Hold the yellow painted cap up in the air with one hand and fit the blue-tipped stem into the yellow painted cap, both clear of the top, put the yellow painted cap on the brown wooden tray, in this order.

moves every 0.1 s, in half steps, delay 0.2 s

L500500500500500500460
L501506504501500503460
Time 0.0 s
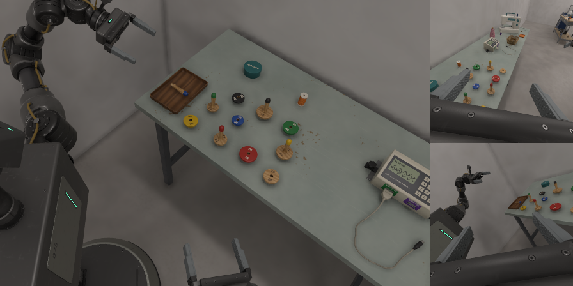C556 R511689310474512596592532521110e492717204 L460671449588533466460511409110e355694464

L503516510502500505460
L509536522507502509460
L514560539511502517460
L519580553514504522460
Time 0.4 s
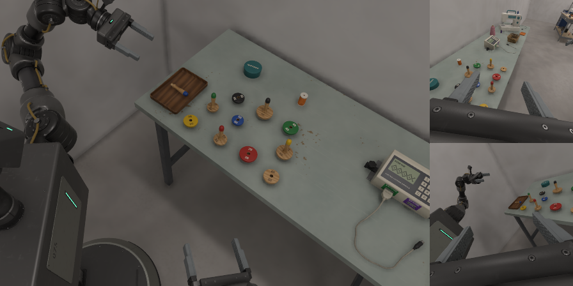C556 R511689310474512596592532521110e492717204 L461674452587537466460512409069e355693464

L521592560517504525500
L522598565518504528500e532468518
L521600567519504530500e543470522
L522600565520504528500e544468520
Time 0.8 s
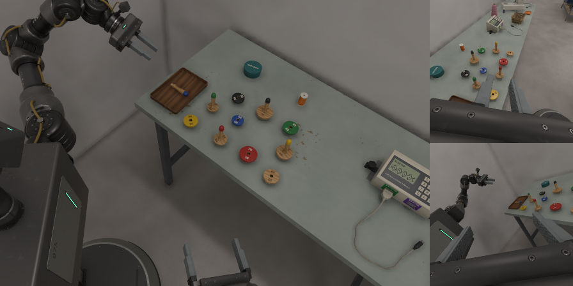C556 R511689310474512596592532521110e492716204 L465692463578554469454514412029e359687467

L522600565518504528500e549464517
L521596567518502528500e553466519
L518598568520502528500e564470518
L521598567520504528500e574478520
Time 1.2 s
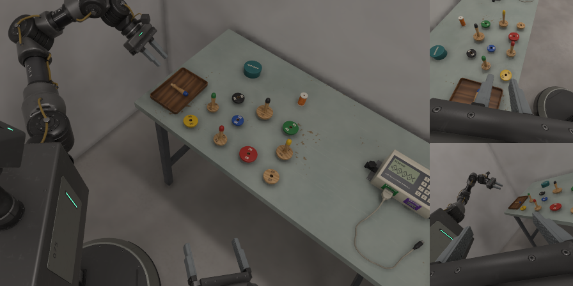C556 R511689310474512596592532521110e492717204 L469713477564572474449515416029e370680470

L523596567520504528500e584496521
L523596567520502528500
L521598567520502528500
L518600557519504526500
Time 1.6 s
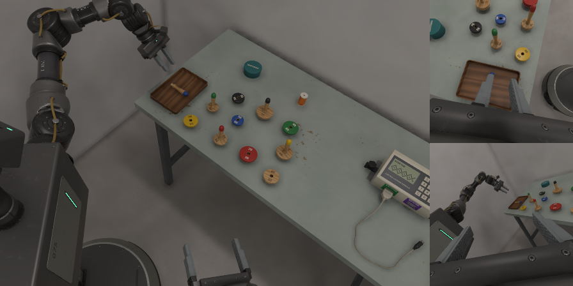C556 R511689310474512596592532521110e492717204 L473733491548586482443515419029e386679475

L514606543517504525500
L512594527514502520500
L507572511511500512500
L504542501506500506500
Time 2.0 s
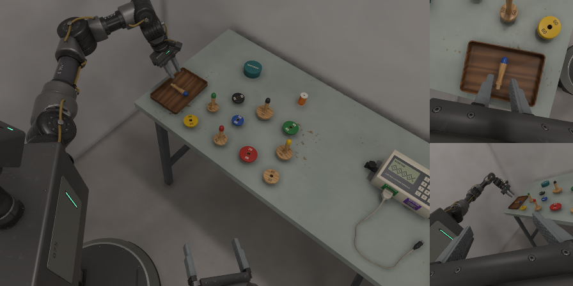C556 R511689310474512596592532521110e492717204 L476754500532594491438513423029e402690477

L501518498
hold
hold
L500502500
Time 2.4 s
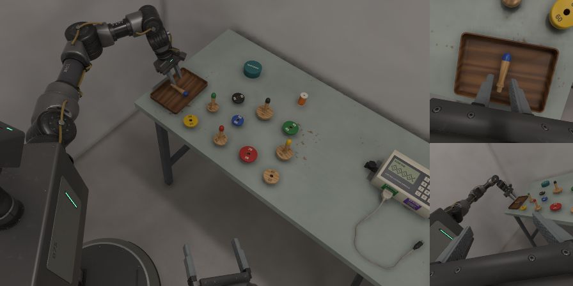C556 R511689310474512596592532521110e492717204 L476760501529595493438513423029e404692477

L503518499
L505538498
L506550496
L505550498
L503542497
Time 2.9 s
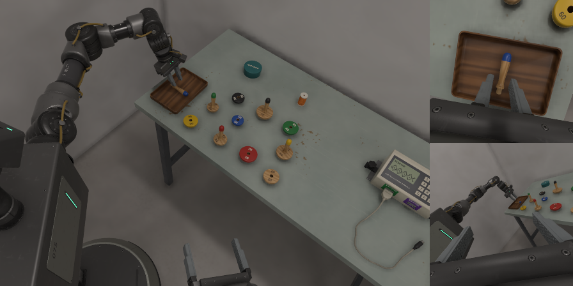C556 R511689310474512596592532521110e492717204 L477765500529595493438513423029e404693477

L503530497
L503516499
L500506500
hold
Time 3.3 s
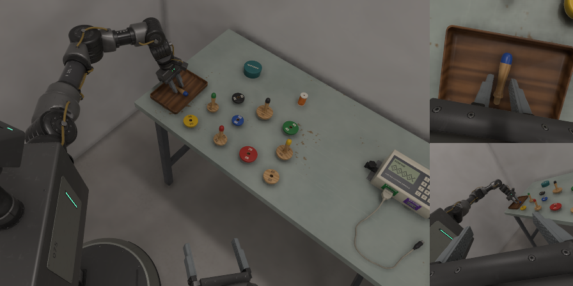C556 R511689310474512596592532521110e492717204 L478772500529595493438513423029e405695477

hold
hold
L500498500500502500471
hold
hold
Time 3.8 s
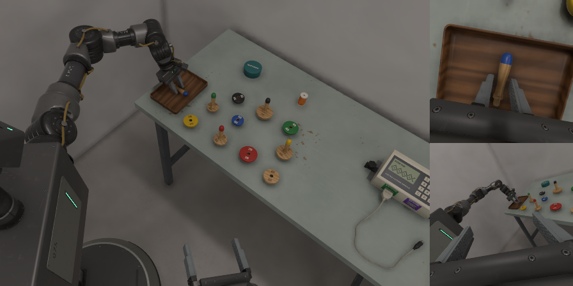C556 R511689310474512596592532521110e492717204 L478773500529595493437514423027e405695477

hold
hold
hold
R500500511500500500460 L501476498499500497500
R501502522501500498460 L501450496496500494500
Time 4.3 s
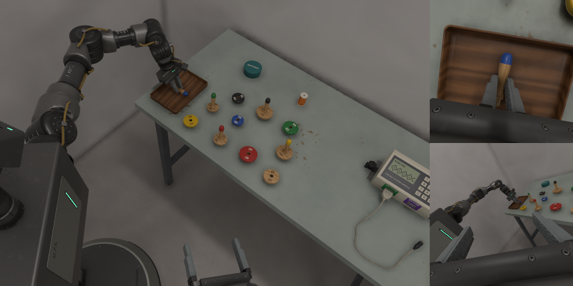C556 R511689310474512596592532521110e492717204 L478773500529595493437513424015e405695477

R501504539503500499460 L507422487489502488500
R503506552503502499460 L513410475485502482500
R503508575503502497461 L524412451480504478500
R505508593504504495500 L532426428477506475500
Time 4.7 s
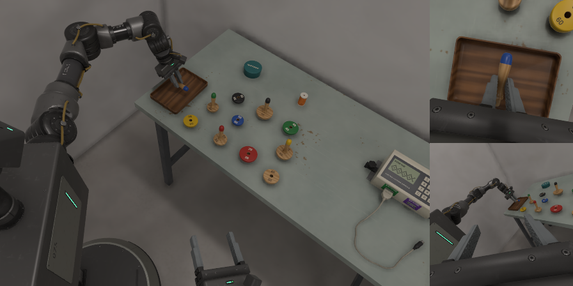C556 R511690318474511596593531521067e495718210 L479759497536592487438514423015e401690477

R506510604504504495500 L539438414475506474500
R507510606504504495500 L540444406474504472500
R506510608504504495500 L541444402472504471500
R505510606504504495500 L540446404474506472500e470486496
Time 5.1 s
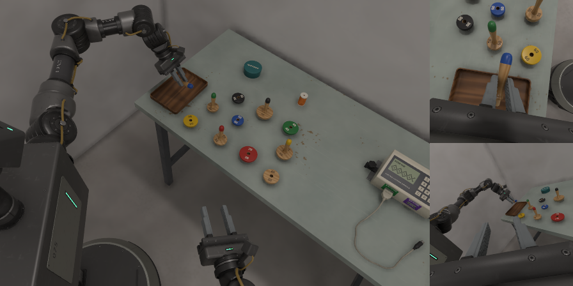C556 R512692338476509597594527520043e501720225 L487745481551581472438513423015e393683476

R505512606504504495500 L542446405474506472500e475496498
R508512605504504495500 L542446405474506472500e479500499
R507510606504504495500 L540444404474506472500e485502499
R506508604504504495500 L540444406475504470500e492506499
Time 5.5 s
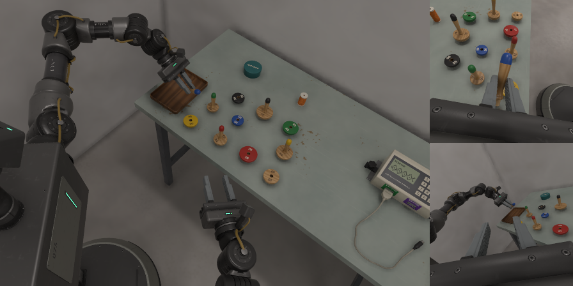C556 R513694360478507597595524519043e505720244 L495734461564563457437511423015e388681475

R505510606504504495500 L540444406475504470500
R507510606504504495500 L540442404472504471500
R507512606506504496500 L540444404472506471500
R508510603504504495500 L539444408474506472500
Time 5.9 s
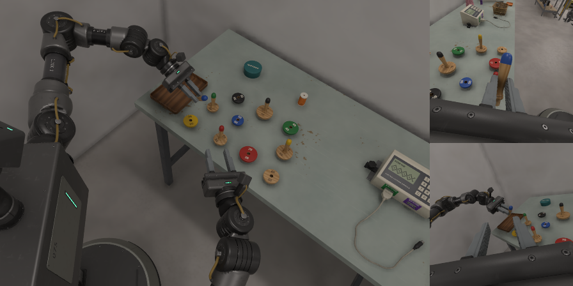C556 R514696382480505598596520518043e505719262 L503722442573541445437510423015e388683475

R505510593503504497500 L536446411476504472500
R504506578503504497500 L531450420479504476500
R504506550 L523464442483502481500
R503502529 L515476463489502488500
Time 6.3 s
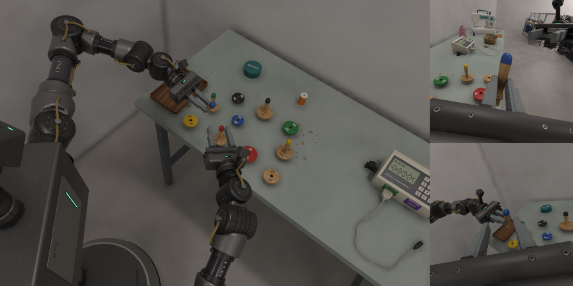C556 R515698401482503598597517517043e503716278 L511712424576517438436509424015e394687476

R502500518501502498500 L509486475494502492500
R501500515 L506488483496500494500
R501500509 L503494491
hold
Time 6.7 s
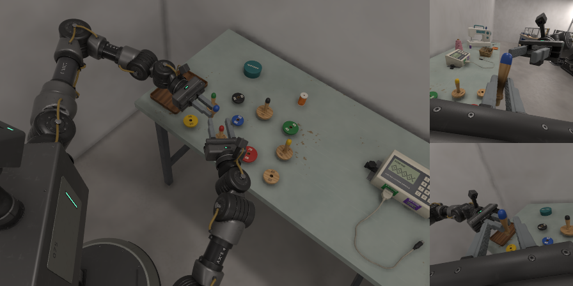C556 R516699406483503599597516516043e502714283 L513708418577508436436509424015e398690477

hold
hold
hold
R497500514
R496500530
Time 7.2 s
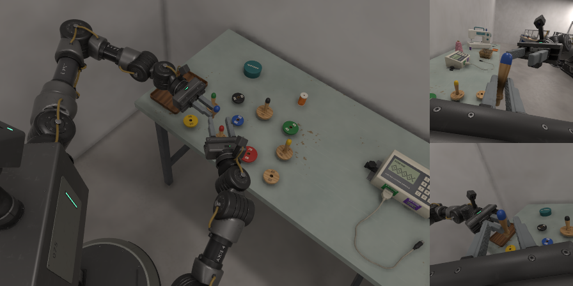C556 R516699407483503599597516516043e502714283 L513708418577508436436509424015e398690477

R494500540
R494502542497500501500
R494500536
R494498528
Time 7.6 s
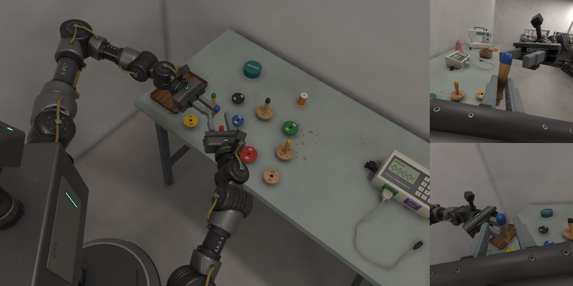C556 R515699414483504598597516516043e500711290 L513708418577508437436509424015e398690477

R497500516
hold
hold
hold
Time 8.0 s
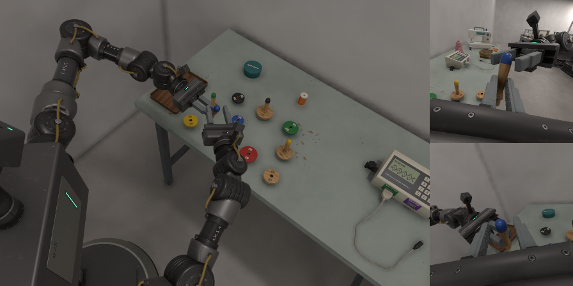C556 R514699418483504598597516516043e498710294 L513708418577508436436509424015e398690477

R500500500500500500460
R500500500500500500460
R500500500500500500460
R501498498500500500464
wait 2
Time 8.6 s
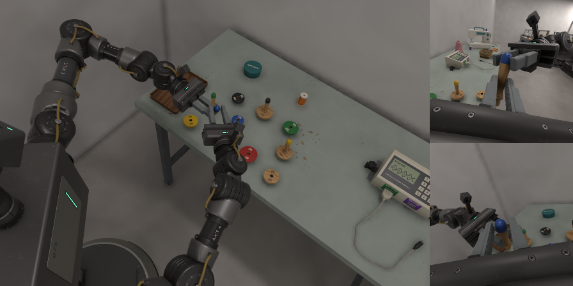C556 R514699418483504598597516516019e498710294 L513708418577508437436509424015e398690477

hold
R500500500
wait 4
L498500499500502500527
hold
hold
L498498499500500500500
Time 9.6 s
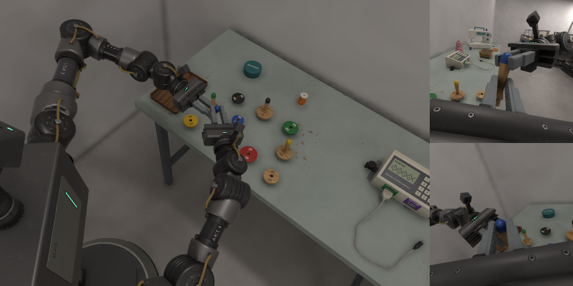C556 R514699418483504599597516516018e498710294 L513708418577508436436509424015e398690477

L500498500
hold
hold
hold
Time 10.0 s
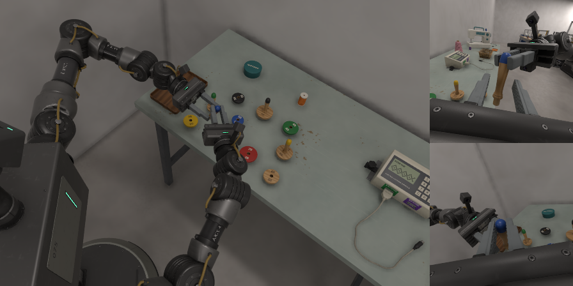C556 R514699418483504599597516516018e498709294 L513708418577508436436509424042e398690477

L480494514501498503540
L461494533502496505540
L447514553505492515539
R496498499 L446542564509486522500
L456568565512482527500
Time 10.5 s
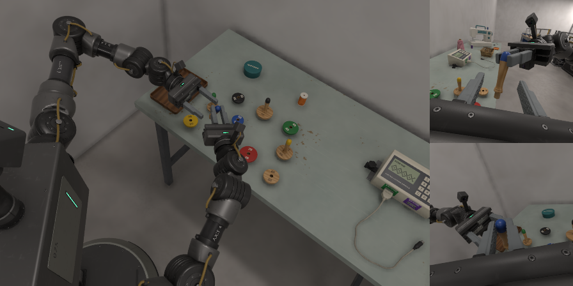C556 R514699418483504598597516516018e498709294 L507708424578513439438507422076e390684476

L470584560512480532500e468482493
L476592555512480532500
L478592556514480533500
L474594556514482533500
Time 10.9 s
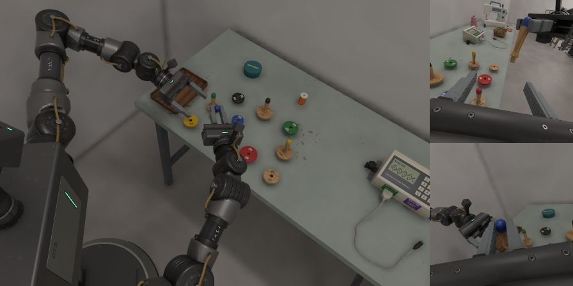C556 R514699418483504599597516516018e498709294 L499724437581534451448502415086e382679474

L474594556514480533500
L474592555512480532500
L474590555512480532500
L477578547512482527500
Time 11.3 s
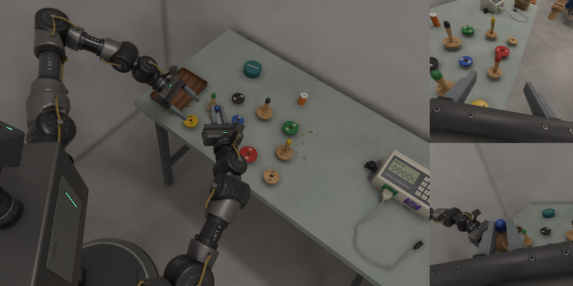C556 R514699418483504599597516516018e498709294 L494743448576556466460500408086e383678474

L482566540511486523500
L487544525507490515500
L493524514505494510500
L496508505
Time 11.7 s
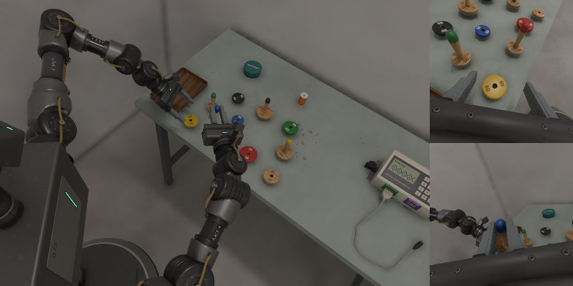C556 R514699418483504598597516516018e498709294 L490757457569569478470500405086e386680475

L499502502
hold
hold
hold
L508520496
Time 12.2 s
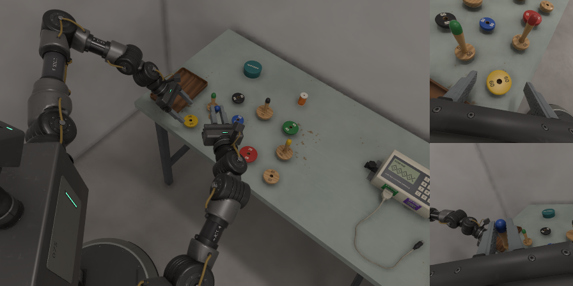C556 R514699418483504598597516516018e498709294 L490758458568571479471500404086e386680475

L515542493
L520556492
L519554494
L515544495
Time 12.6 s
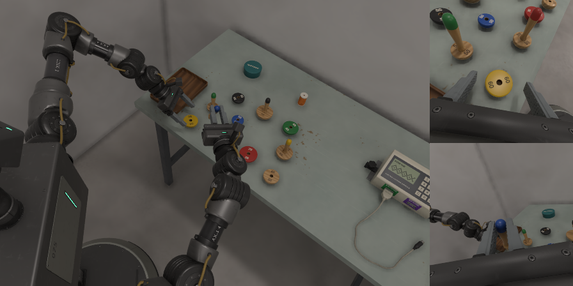C556 R514699418483504599597516516018e498709294 L492765457568571479470500404086e391684476

L510530497
L505516498
hold
hold
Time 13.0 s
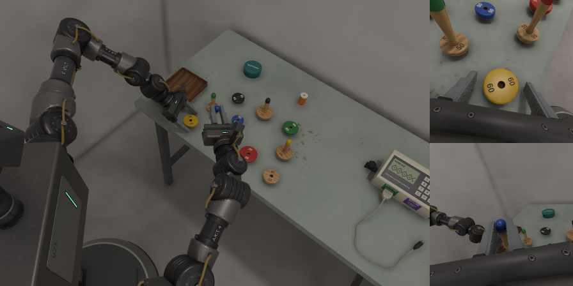C556 R514699418483504598597516516018e498709294 L495773456568571479470500404086e395689476

hold
hold
hold
L501498498
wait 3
L500498500500500500460
L500498500500500500460
L500500500500500500460
L498500499500500500460
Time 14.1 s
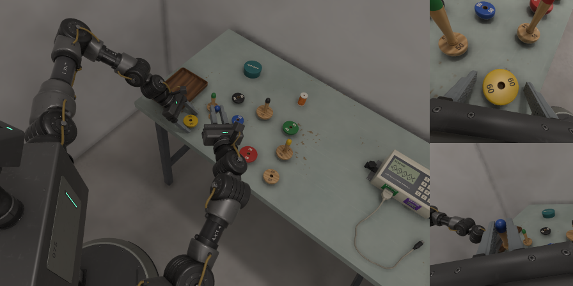C556 R514699418483504598597516516018e498709294 L495772456568571479471500404082e395689476

L498500499500500500460
L500500500500500500490
L500500500500500500490
L500500500500500500490
